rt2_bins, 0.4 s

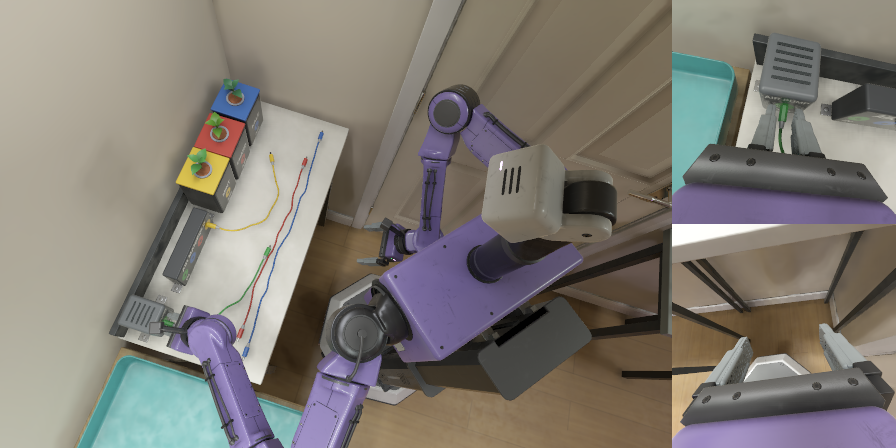R 264 27 818, 47 48 -74, 72 -70 0, 94. L 317 572 919, 50 44 -75, 66 -75 0, 25. Base. Camera 70 362 1967, 24 -24 -94, -52 -85 8

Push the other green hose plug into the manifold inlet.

0 128 128 128 128 128 128 0 118 120 146 128 128 128 189 128 128 128
